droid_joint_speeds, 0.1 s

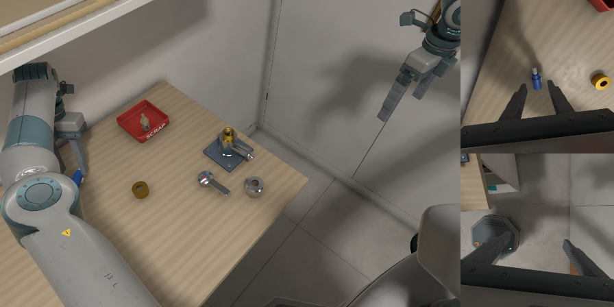R joints 8 110 9 125 -64 92 -145, 376 -471 204, 0 0 -100, 0 -100 0, 128. L joints 95 15 -103 34 -81 101 -18, 774 287 52, -20 14 -97, -58 -81 1, 51. Torso joints 587. Base. Camera 155 218 771, 48 -35 -81, -57 -82 2

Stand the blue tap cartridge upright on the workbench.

[-0.01, 0.01, 0.01, 0.00, 0.00, -0.01, 0.00, 0.00, 0.00, 0.00, 0.00, -0.02, 0.00, 0.00, -0.01, 0.61, 0.000, 0.000, 0.000, 0.00]
